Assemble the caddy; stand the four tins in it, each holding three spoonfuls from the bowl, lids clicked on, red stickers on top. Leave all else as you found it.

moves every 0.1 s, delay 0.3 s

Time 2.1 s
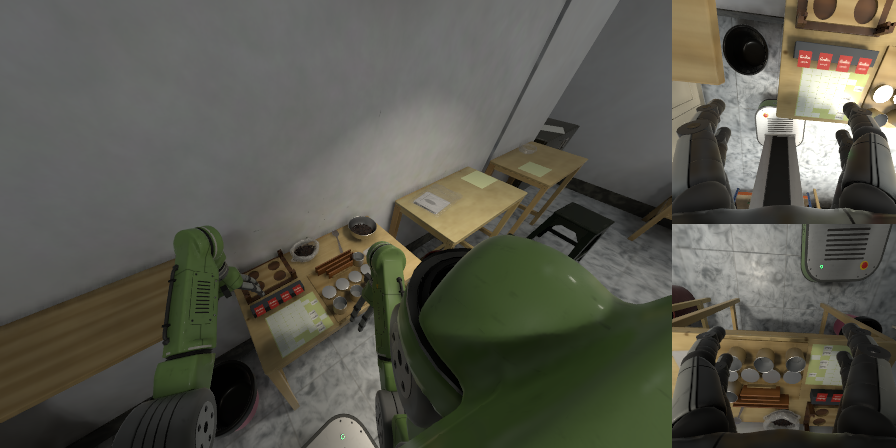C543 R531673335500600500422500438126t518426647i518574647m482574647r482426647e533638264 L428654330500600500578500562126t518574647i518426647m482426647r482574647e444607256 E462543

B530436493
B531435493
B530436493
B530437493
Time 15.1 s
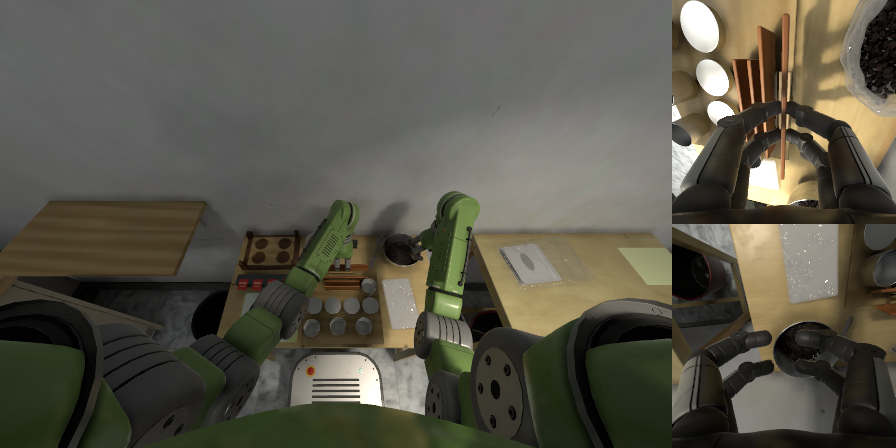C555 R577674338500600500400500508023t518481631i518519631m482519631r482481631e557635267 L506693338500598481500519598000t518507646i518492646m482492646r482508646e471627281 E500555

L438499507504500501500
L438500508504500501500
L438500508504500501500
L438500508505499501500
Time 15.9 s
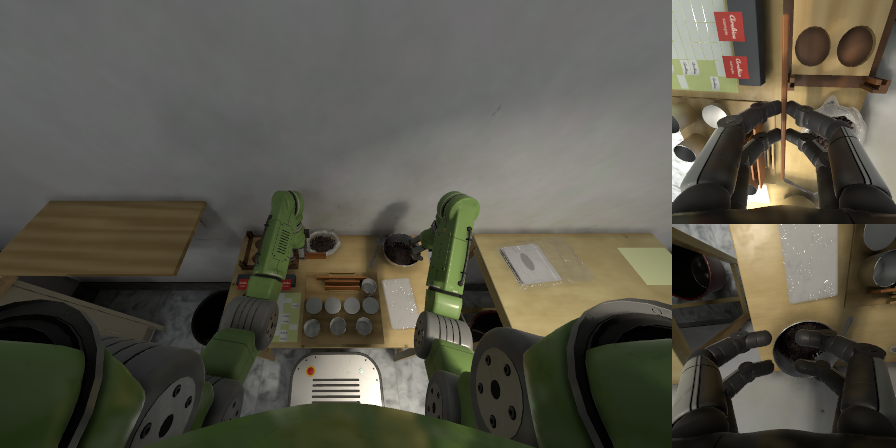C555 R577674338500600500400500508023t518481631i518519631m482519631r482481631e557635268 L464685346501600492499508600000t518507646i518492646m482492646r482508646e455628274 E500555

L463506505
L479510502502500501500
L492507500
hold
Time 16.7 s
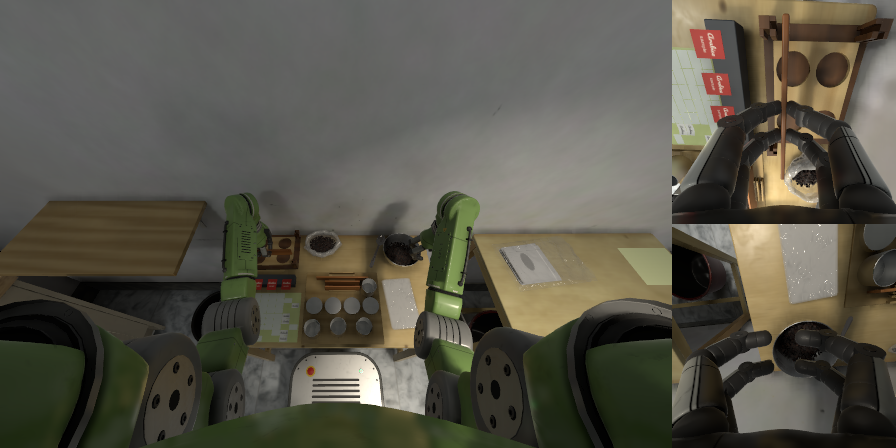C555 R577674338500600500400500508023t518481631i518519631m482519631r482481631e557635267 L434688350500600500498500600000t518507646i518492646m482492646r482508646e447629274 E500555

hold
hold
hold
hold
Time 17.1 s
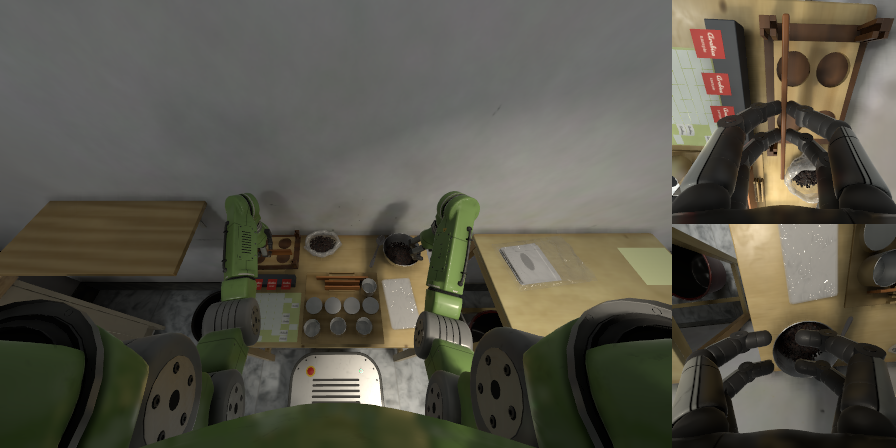C555 R577674338500600500400500508023t518481631i518519631m482519631r482481631e557635268 L434688350500600500498500600000t518507646i518492646m482492646r482508646e447629274 E500555

hold
L499502491508500501500t500476485i500536476m500534478r500466478
L499505482515500503500t500471481i500541469m500539471r500461471
L500506478517500504500t500470480i500542467m500540469r500460469
L500504481515500503500
L500504488509500501500
L500504496
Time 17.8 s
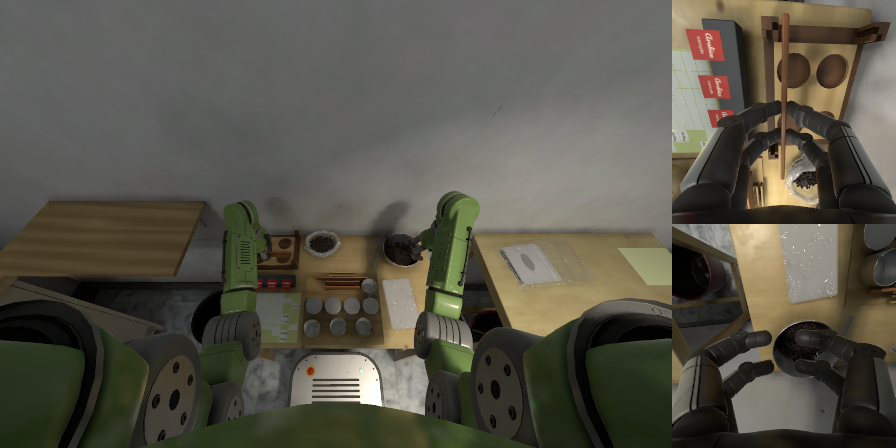C555 R577674338500600499400500508023t518481631i518519631m482519631r482481631e557635267 L434689347498599510499490599000t518507646i518492646m482492646r482507646e448633264 E500555

L500505500
L500505500
L500503498500501500500
L501501497501502501500
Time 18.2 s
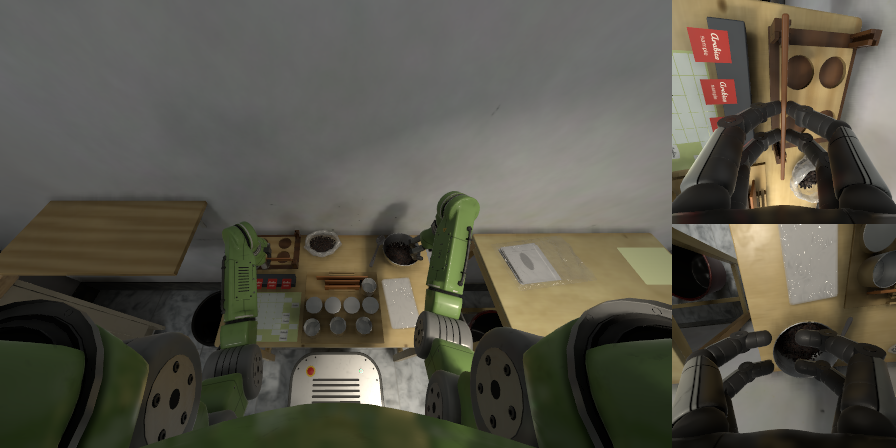C555 R577674339500600500400500508023t518481631i518519631m482519631r482481631e557635268 L434691343495597524499476597000t518507646i518492646m482492645r482507645e450637253 E500555

L502500496500502501500
L502500497500502500500
L502500499500501500500
L502501499500500500500
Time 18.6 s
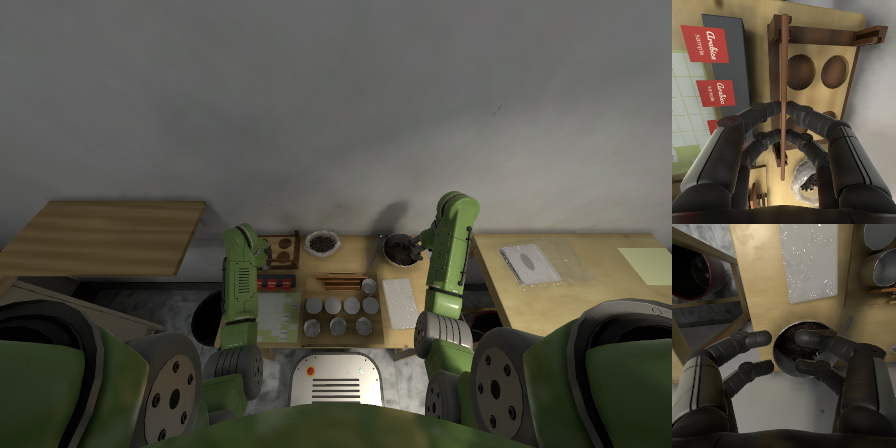C555 R577674338500600500400500508023t518481631i518519631m482519631r482481631e557635267 L434693342495597524500476597000t518507646i518492646m482492645r482507645e450637251 E500555

L501501499500500499500
L500502499500500497500
L500502498500499498500
L500501497500498499500
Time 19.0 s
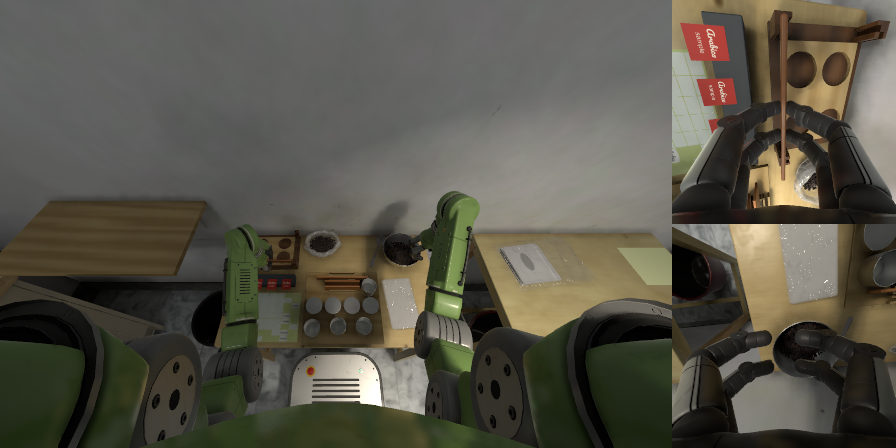C555 R577674338500600500400500508023t518481631i518519631m482519631r482481631e557635268 L435693342496597524501476597000t518507646i518492646m482492645r482507645e450637251 E500555

L500500498499498500500
L500501499497499500500
L500502502491500500500
L499503506486500500500
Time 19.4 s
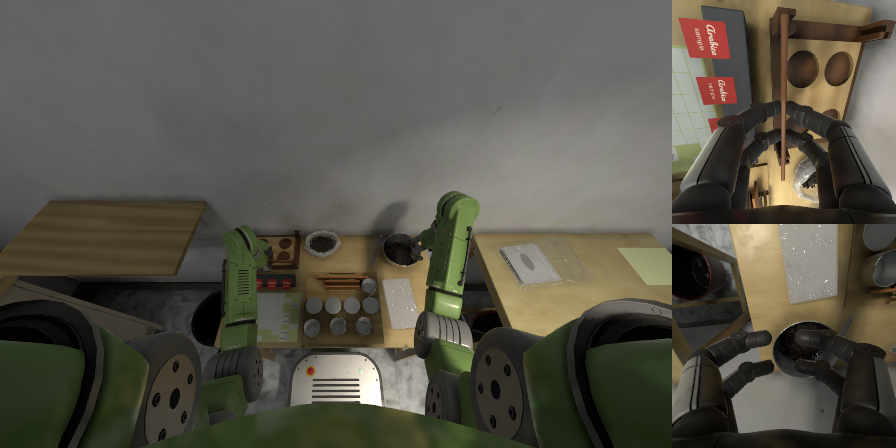C555 R577674338500600500400500508023t518481631i518519631m482519631r482481631e557635268 L435694342498597524499476597000t518507646i518492646m482492645r482507645e450637251 E500555

L499503508485500500500
L500504507486500500500
L500501504492500500500
L500499501
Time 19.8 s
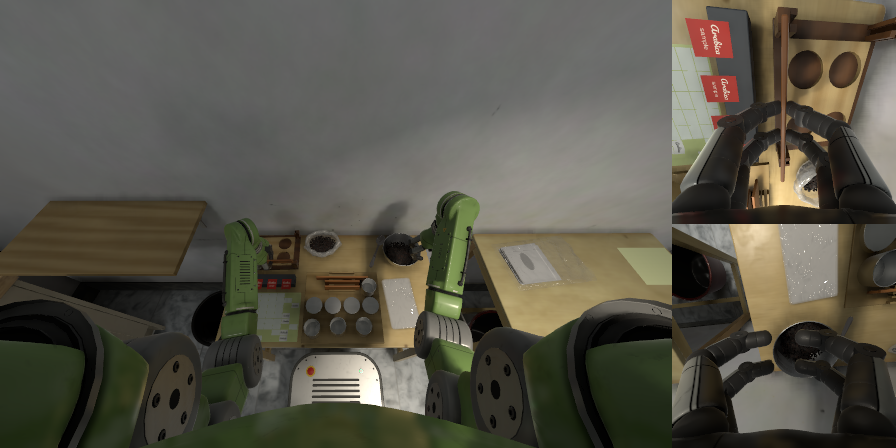C555 R577674338500600500400500508023t518481631i518519631m482519631r482481631e557635268 L435695343499599510498490599000t518507646i518492646m482492645r482507645e448635263 E500555

L500499499500500500500
Li500543466m500540470r500461471
hold
hold
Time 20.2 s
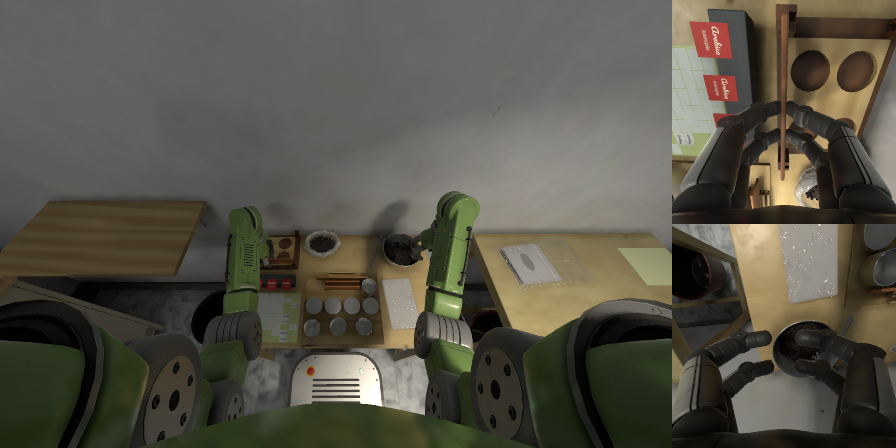C555 R577674338500600500400500508023t518481631i518519631m482519631r482481631e557635267 L435696344499600500498500600000t518507646i518492646m482492645r482507645e448633267 E500555

hold
hold
L500499500
hold
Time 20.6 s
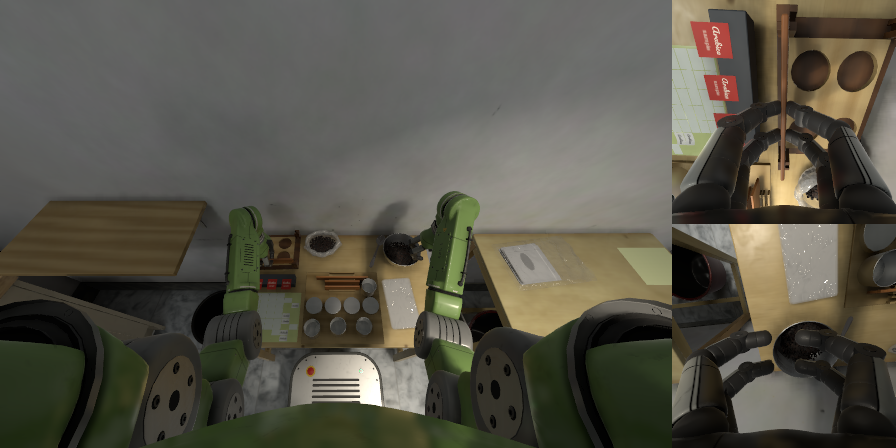C555 R577674338500600500400500508023t518481631i518519631m482519631r482481631e557635268 L435696344499600500499500600000t518507646i518492646m482492645r482507645e448633268 E500555

hold
hold
hold
hold
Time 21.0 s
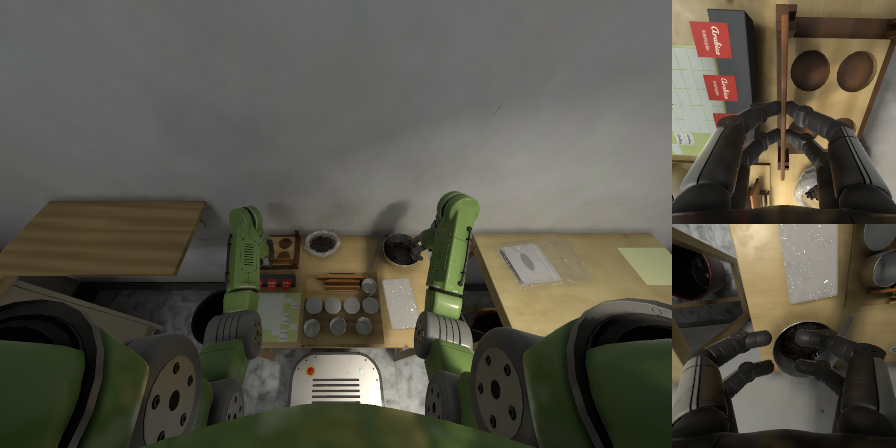C555 R577674338500600500400500508023t518481631i518519631m482519631r482481631e557635268 L435696345499600500498500600000t518507646i518492646m482492645r482507645e448633268 E500555

hold
hold
hold
hold
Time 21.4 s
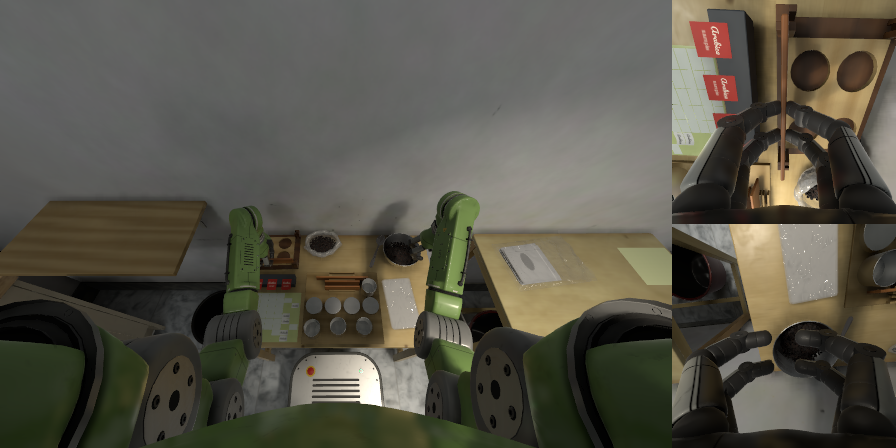C555 R577674338500600500400500508023t518481631i518519631m482519631r482481631e557635268 L435696345499600500498500600000t518507646i518492646m482492645r482507645e448633268 E500555

hold
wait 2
L500504499
L500509499
L500512499
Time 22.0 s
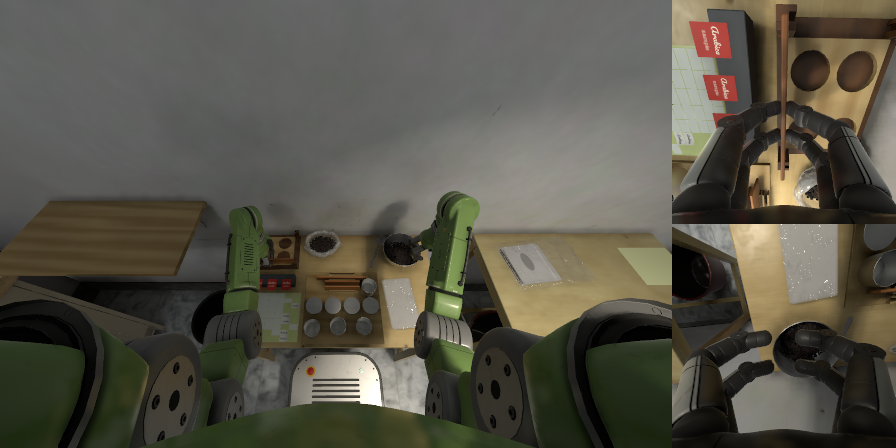C555 R577674338500600500400500508023t518481631i518519631m482519631r482481631e557635268 L435696345499600500498500600000t518507646i518492646m482492645r482507645e448633268 E500555

L500512499
L500510499
L500508499
L500505499
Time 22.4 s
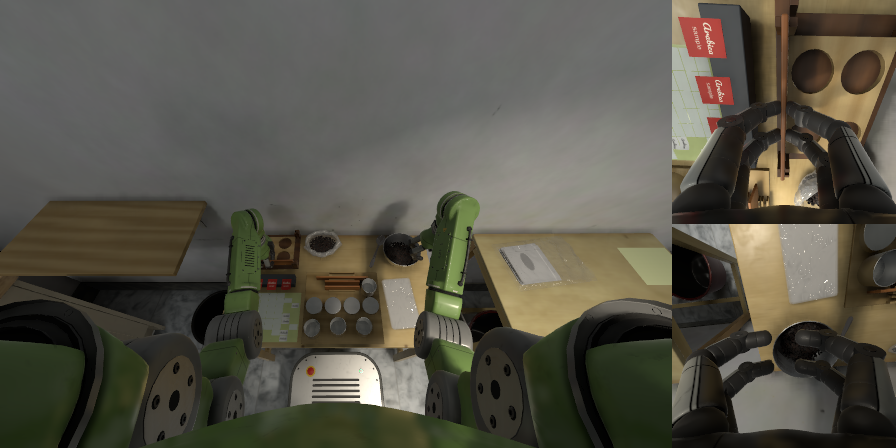C555 R577674338500600500400500508023t518481631i518519631m482519631r482481631e557635268 L435700345499600500499500600000t518507646i518492646m482492645r482507645e448634268 E500555

L500504499
hold
hold
hold
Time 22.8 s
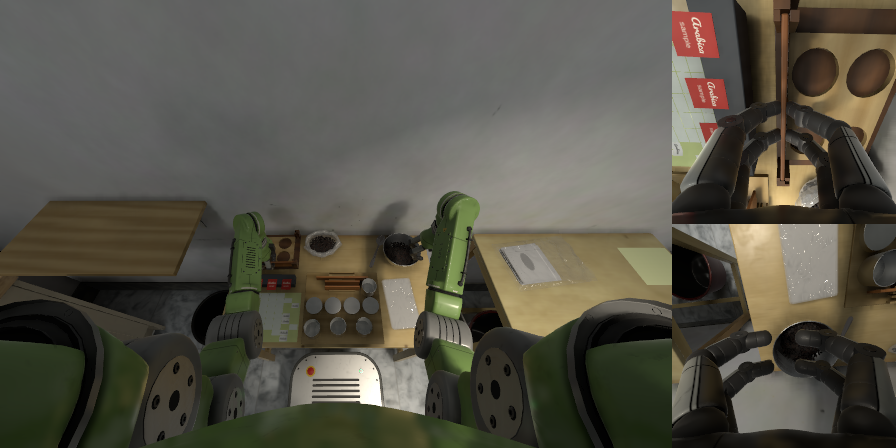C555 R577674338500600500400500508023t518481631i518519631m482519631r482481631e557635268 L435703345499600500499500600000t518507646i518492646m482492645r482507645e448635269 E500555

L500502495
L500501490
L500501487
L500501486
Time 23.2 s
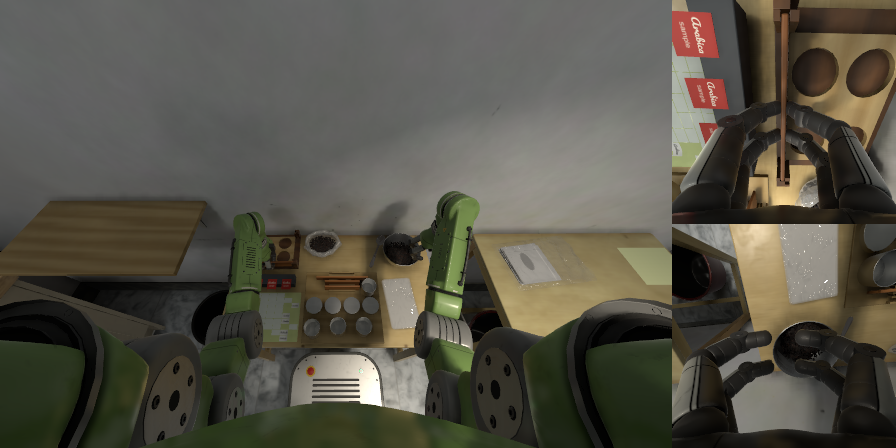C555 R577674338500600500400500508023t518481631i518519631m482519631r482481631e557635268 L435703344498600500499500600000t518507646i518492646m482492645r482507645e448635268 E500555

L500500487
L500500488
hold
L500500497
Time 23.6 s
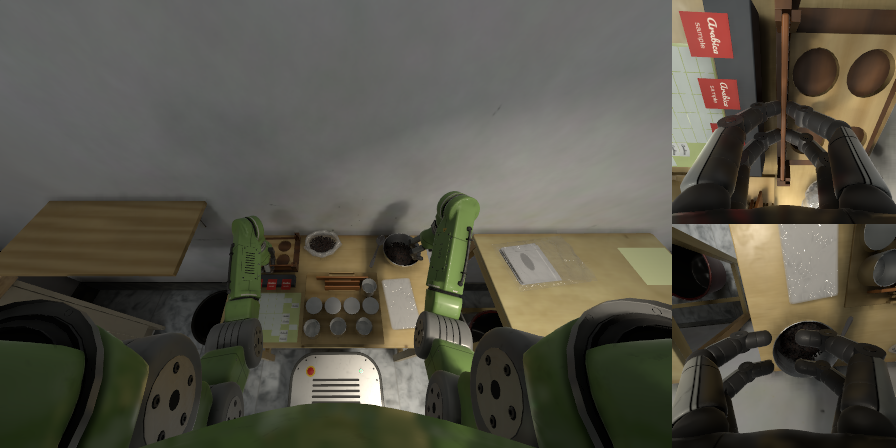C555 R577674338500600500400500508023t518481631i518519631m482519631r482481631e557635268 L435703340499600500499500600000t518507646i518492646m482492645r482507645e448636264 E500555

hold
hold
hold
hold
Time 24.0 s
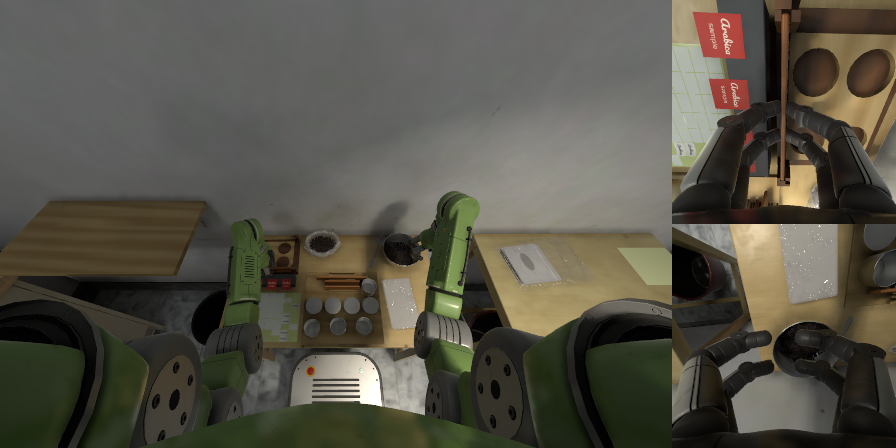C555 R577674338500600500400500508023t518481631i518519631m482519631r482481631e557635268 L435703338499600500499500600000t518507646i518492646m482492645r482507645e448636262 E500555

Lt500484491i500525486m500523488r500478488
Lt500499500i500501500m500501500r500499500
Lt500501500i500499500m500499500r500501500
Lt500501500i500499500m500499500r500501500
Lt500501499i500499499m500499499r500501499
Lt500502499i500498499m500498499r500501499
Lt500507500i500492500m500492500r500507500
Lt500508501r500508501
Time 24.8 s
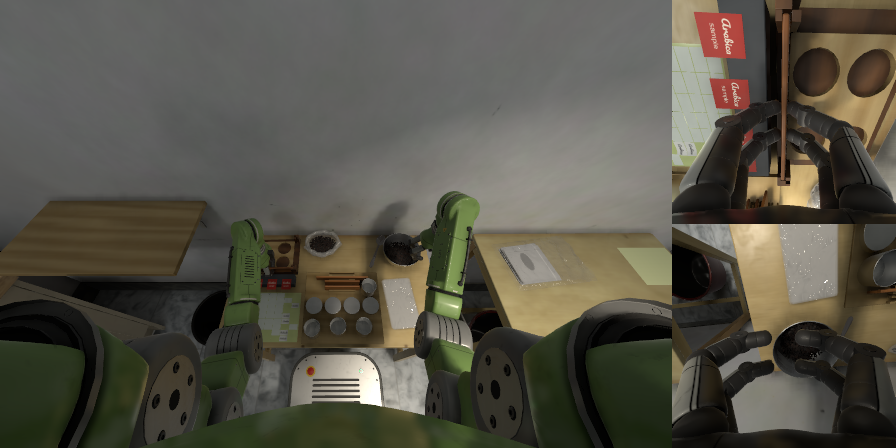C555 R577674338500600500400500508023t518481631i518519631m482519631r482481631e557635268 L435703338499600500499500600004t518510646i518490647m482490646r482510646e448636262 E500555

Lt500505501i500495501m500495501r500506501
Li500496501m500497501r500502501
L500494498i500496501m500497501
L500482498m500497502
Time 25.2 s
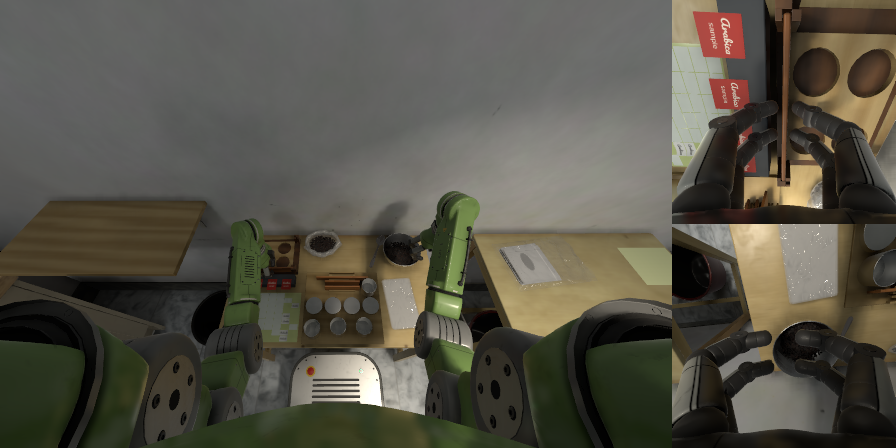C555 R577674338500600500400500508023t518481631i518519631m482519631r482481631e557635268 L435703338499600500499500600016t518517647i518485646m482485645r482517646e448636262 E500555

L506473499t500499500i500500501m500499501r500499500
L517469498498500500500t500493498i500511497m500510497r500490497
L533476496496501500500t500498500i500503500m500503500r500497500
L549487496495501499500t500494498i500508497m500509497r500492497
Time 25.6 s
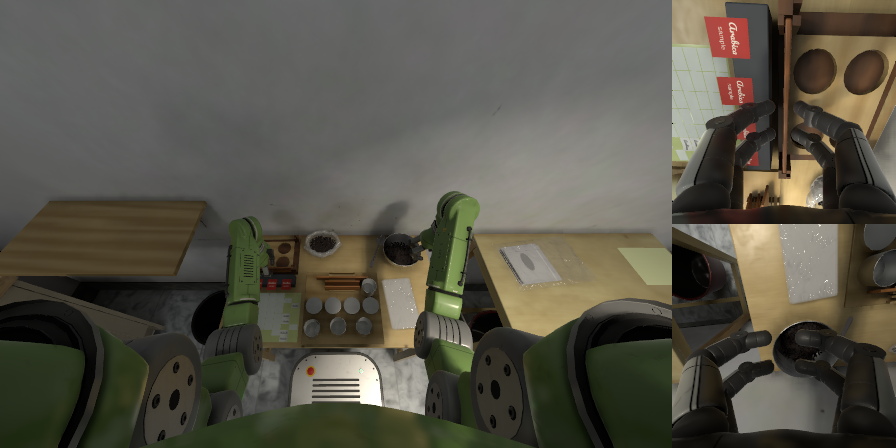C555 R577674338500600500400500508023t518481631i518519631m482519631r482481631e557635268 L435698338499600500498500600020t518517647i518482647m482482647r482517647e449635262 E500555

L559496494494500499500t500501501i500498501m500498501r500502501e511494506
L562498494494500499500i500498501e513495509
L562499494495501499500e514496512
L561499493495501499500
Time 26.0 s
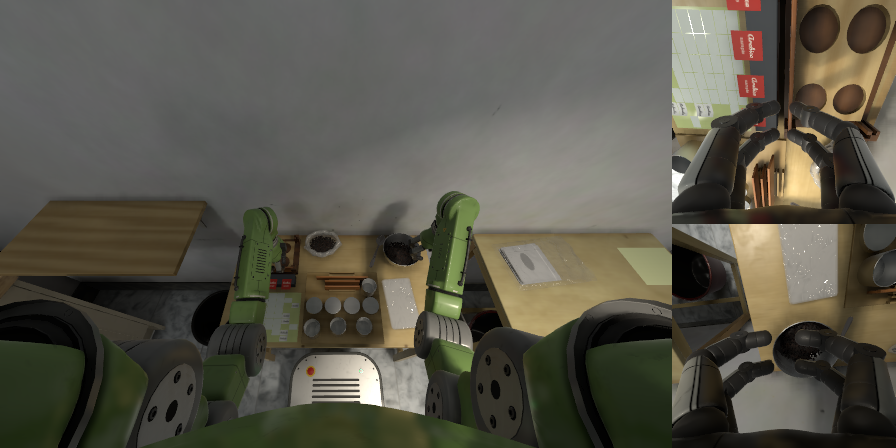C555 R577675338500600499400500508023t518481631i518519631m482519631r482481631e557635268 L454690336499600494499506600007t518512645i518489645m482489645r482511645e452632263 E500555

L560498493494500499500
L557498494494500499500
L549498495496500498500
L536499496497500498500
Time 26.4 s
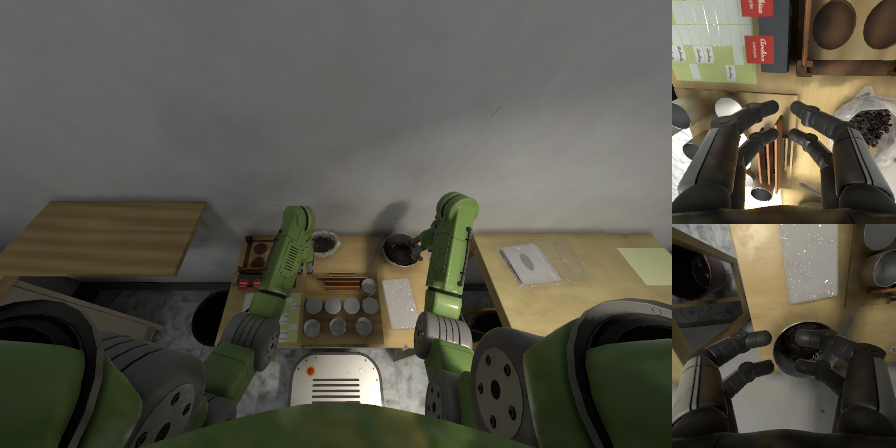C555 R577675338500600500400500508023t518481631i518519631m482519631r482481631e557635268 L477690334498599487500513599012t518514647i518486647m482486646r482514646e457631266 E500555

L521499497
L508499498
hold
hold
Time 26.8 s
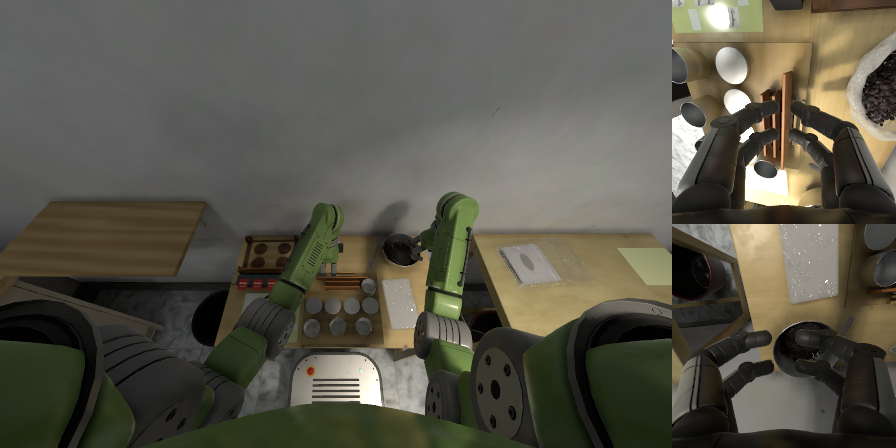C555 R577675338500600500400500508023t518481631i518519631m482519631r482481631e557635267 L496690332499598481500519598012t518514647i518486647m482486646r482514646e465629273 E500555

hold
hold
hold
hold
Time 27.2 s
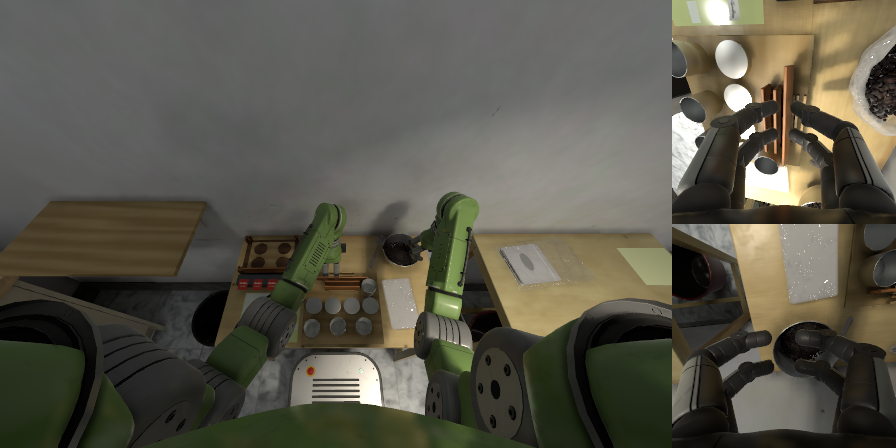C555 R577675338500600500400500508023t518481631i518519631m482519631r482481631e557635267 L497690332500598481500519598012t518514647i518486647m482486646r482514646e465630273 E500555

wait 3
L509505499
L518511498
L522514497
L520514497
L513514498
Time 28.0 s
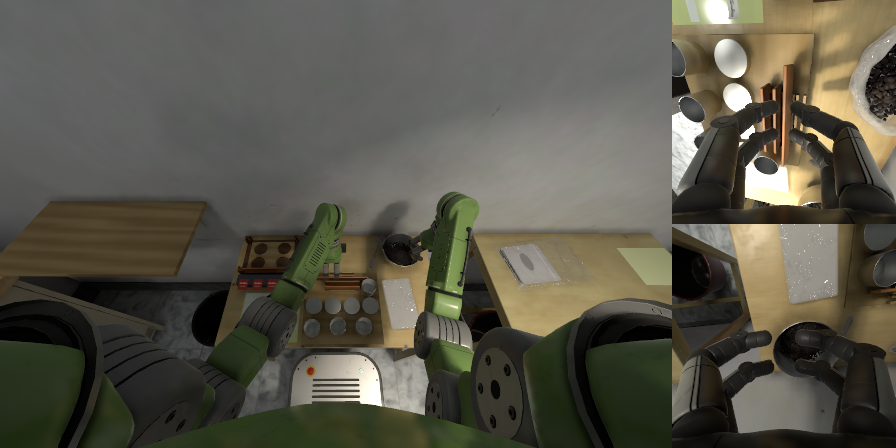C555 R577675338500600500400500508023t518481631i518519631m482519631r482481631e557635268 L498691332500598481500519598012t518514647i518486647m482486646r482514646e466630274 E500555

L506513499
L500510499
L499506499
L498504500
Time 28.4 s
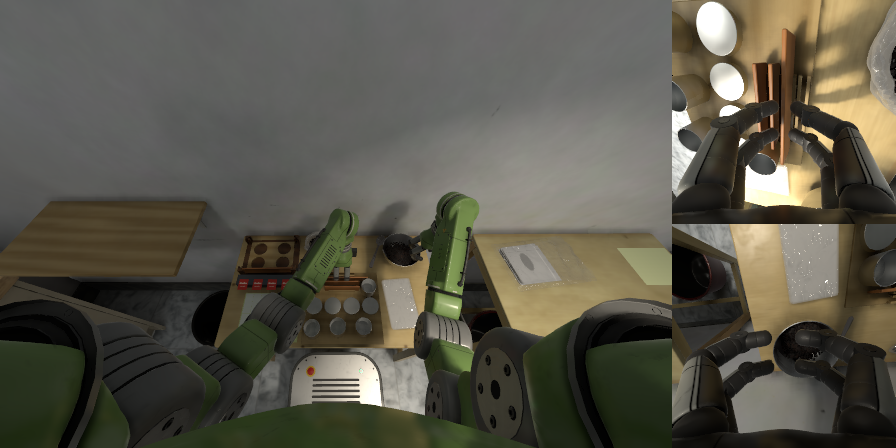C555 R577675338500600500400500508023t518481631i518519631m482519631r482481631e557635267 L506697331500598481500519598012t518514647i518486647m482486646r482514646e469631275 E500555

L499502502
hold
L500500501
L500499501
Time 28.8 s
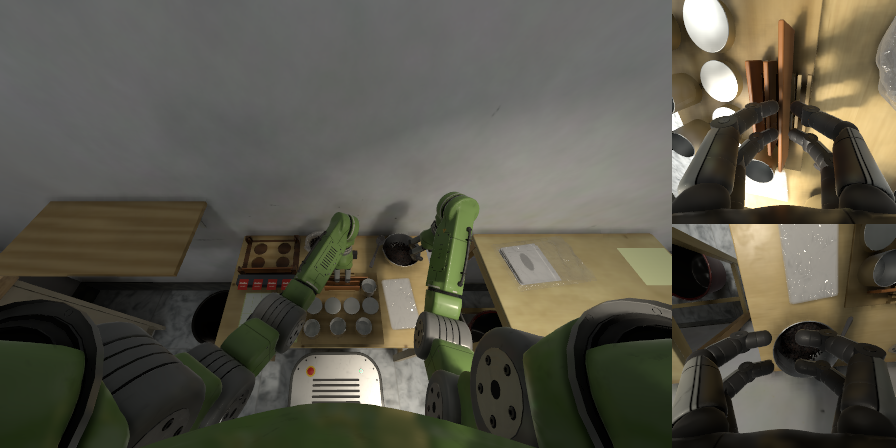C555 R577675338500600500400500508023t518481631i518519631m482519631r482481631e557635267 L506701331500598481500519598012t518514647i518486647m482486646r482514646e469632276 E500555

L499499500
hold
L499500498
hold
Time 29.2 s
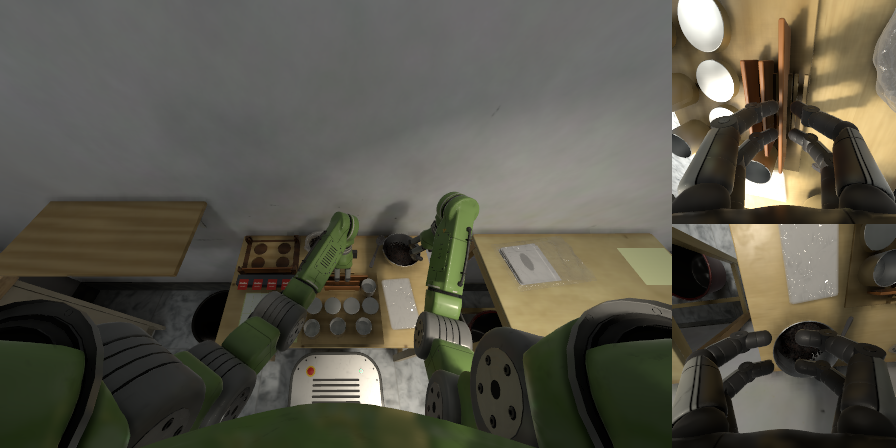C555 R577675338500600500400500508023t518481631i518519631m482519631r482481631e557635267 L506701332500598481500519598012t518514647i518486647m482486646r482514646e469632276 E500555

hold
hold
L499500499
L499501499
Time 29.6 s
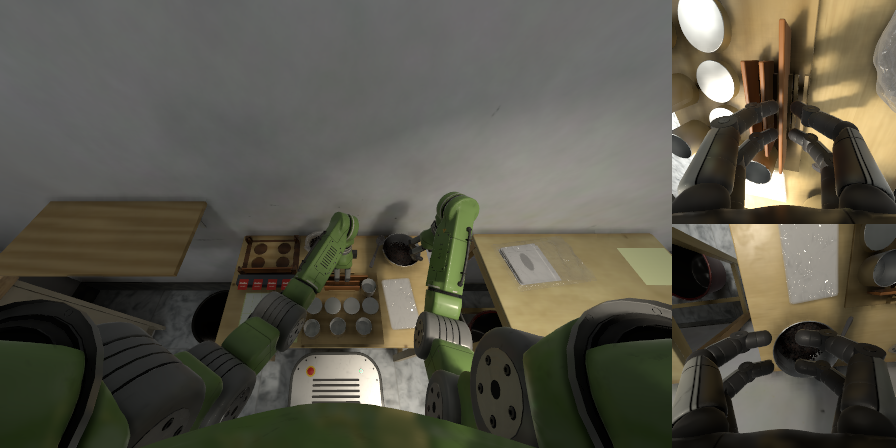C555 R577675338500600500400500508023t518481631i518519631m482519631r482481631e557635267 L506701332500598481500519598012t518514647i518486647m482486646r482514646e469632276 E500555

L499502499
L499503501
L499504502
L500503501
L500502500
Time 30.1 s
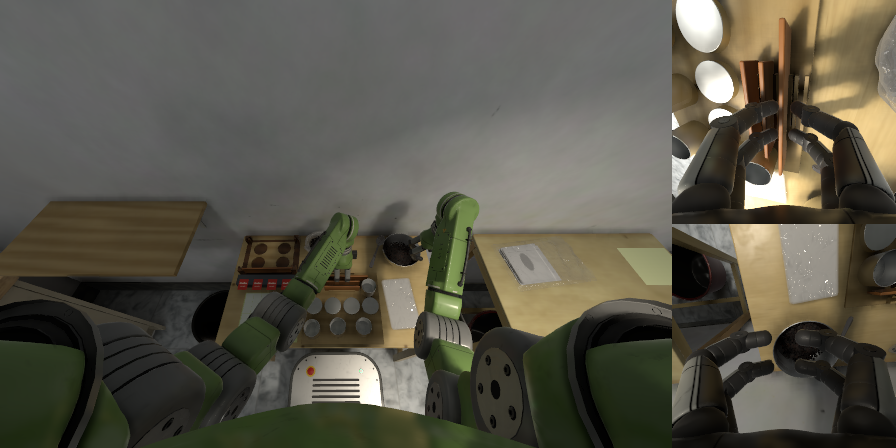C555 R577675338500600500400500508023t518481631i518519631m482519631r482481631e557635267 L506702332500598481500519598012t518514647i518486647m482486646r482514646e469632276 E500555

Lt500497500i500503500m500502500r500498500
L499499498t500495500i500505500m500504500r500496500
L499498496t500495500i500501500m500505500r500496500
Lt500495500m500505500r500495500
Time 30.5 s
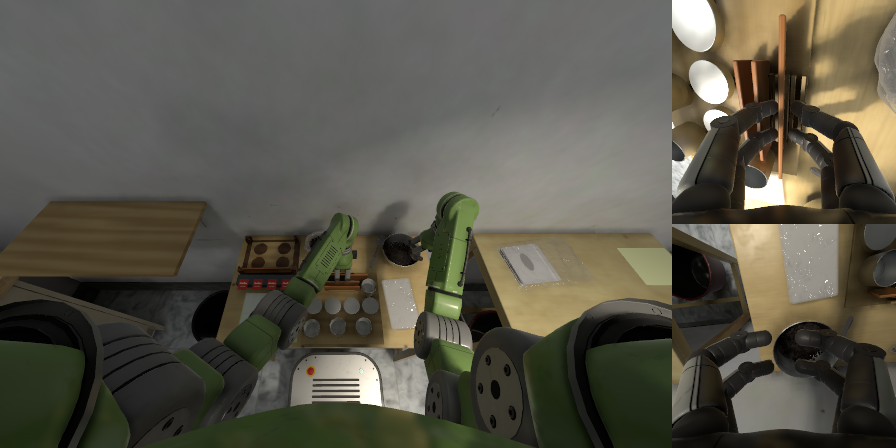C555 R577675338500600500400500508023t518481631i518519631m482519631r482481631e557635267 L506703333500598481500519598012t518514647i518486647m482486646r482514646e470632277 E500555

Lt500495500m500505500r500495500
Lt500500499i500499500m500500499r500495500
Lt500496498i500506498m500507497r500495498
Lt500487493i500519491m500520490r500484491
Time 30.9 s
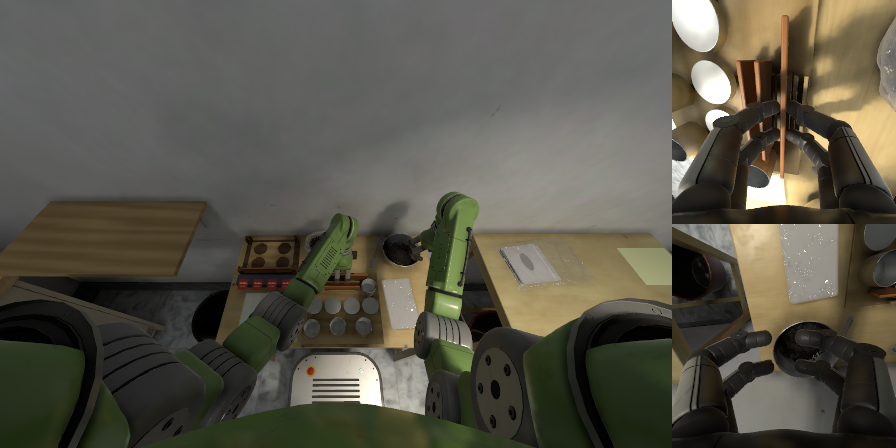C555 R577675338500600500400500508023t518481631i518519631m482519631r482481631e557635268 L506703332500598481500519598005t518509647i518488647m482489647r482509647e469632276 E500555

Lt500480489i500529484m500530483r500473483
Lt500478488i500530483m500532481r500470481
Lt500479488
Lr500471482
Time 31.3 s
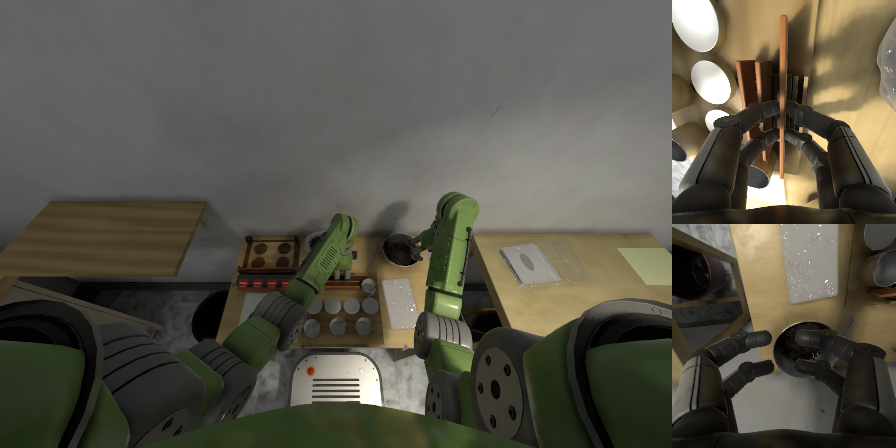C555 R577675338500600500400500508023t518481631i518519631m482519631r482481631e557635267 L506703332500598481500519598001t518507646i518490646m482490646r482507646e469632276 E500555

L499499498
hold
hold
hold
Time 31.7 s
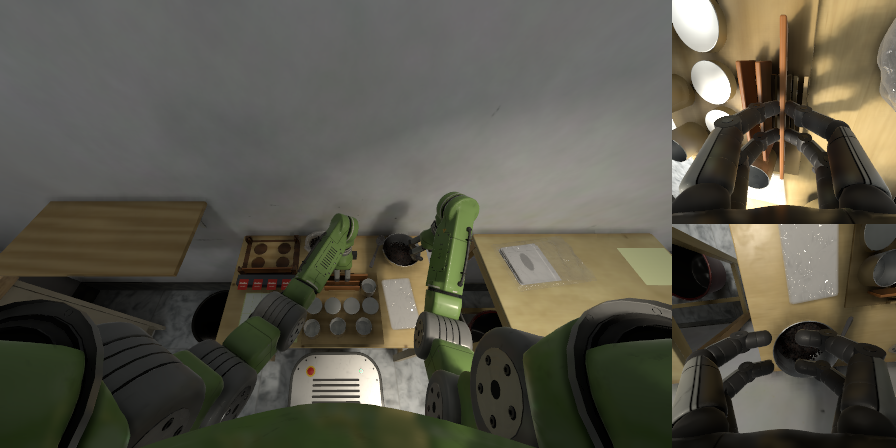C555 R577675338500600500400500508023t518481631i518519631m482519631r482481631e557635267 L506703332500598481500519598000t518506646i518490646m482491646r482506646e469632276 E500555

L499496499
L499493500
L499489501
L499485502
L500480502
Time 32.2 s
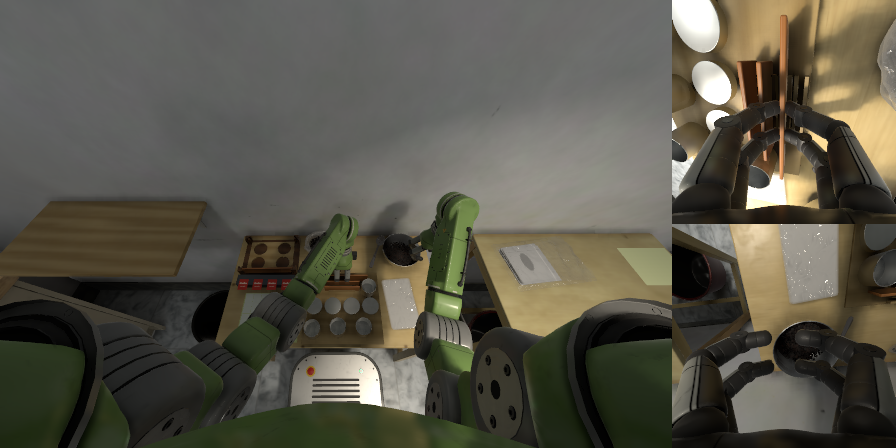C555 R577675338500600500400500508023t518481631i518519631m482519631r482481631e557635267 L506703332500598481501519598000t518506646i518490646m482491646r482506646e469632276 E500555

L498476504
L490472508
L480471512501500500500
L465480518503500500500
